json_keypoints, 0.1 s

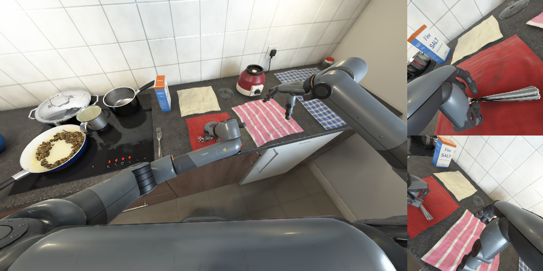R 535 -321 1119, -1 1 -100, 90 43 0, 96, tips 17 -13 122, 29 106 123, 6 107 125, -18 107 121. L 536 -67 915, 1 0 -100, -85 -53 -1, 7, tips 17 -30 107, 25 -63 109, 6 -44 74, -13 -40 66. Base. Head -2 55. Camera 122 -3 1520, 57 -2 -82, -3 -100 0
{"right": {"points": [535.5, -321.4, 1238.8, 482.3, -345.7, 1119.0, 587.0, -295.8, 1118.5], "thumb": [16.9, -12.8, 121.9], "index": [29.1, 106.0, 123.5], "middle": [5.6, 107.0, 124.6], "ring": [-18.0, 106.8, 121.1]}, "left": {"points": [534.9, -66.9, 1035.1, 524.6, -74.3, 915.0, 547.7, -59.9, 915.3], "thumb": [17.1, -29.5, 107.4], "index": [25.4, -62.9, 108.7], "middle": [5.6, -43.5, 74.3], "ring": [-13.1, -40.1, 66.3]}, "base": [0.0, 0.0, 0.000], "head": [-0.033, 0.961]}

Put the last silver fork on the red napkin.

{"right": {"points": [535.5, -321.3, 1238.8, 482.3, -345.6, 1119.1, 587.0, -295.7, 1118.6], "thumb": [16.8, -12.7, 121.9], "index": [29.1, 105.9, 123.5]}, "left": {"points": [534.0, -67.1, 1055.0, 523.5, -74.5, 934.9, 547.0, -60.0, 935.1], "thumb": [17.2, -29.6, 107.4], "index": [25.6, -62.6, 108.6], "middle": [5.6, -43.6, 74.5], "ring": [-13.3, -40.6, 66.1]}, "base": [-0.1, 0.0, 0.000]}
